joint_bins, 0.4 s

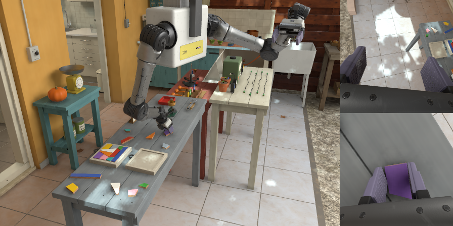R joints -15 12 -100 76 -36 -40 -146, -141 85 889, 6 52 -85, 99 -11 0, 37. L joints 62 31 -31 103 -80 88 -27, 517 105 1542, 1 -82 -57, -100 0 -1, 94. Torso joints 690. Base. Camera 946 -1262 1801, -57 71 -42, 78 62 -1

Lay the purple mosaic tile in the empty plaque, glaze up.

125 138 128 157 130 109 123 0 128 128 128 128 128 128 128 255 128 128 128 128
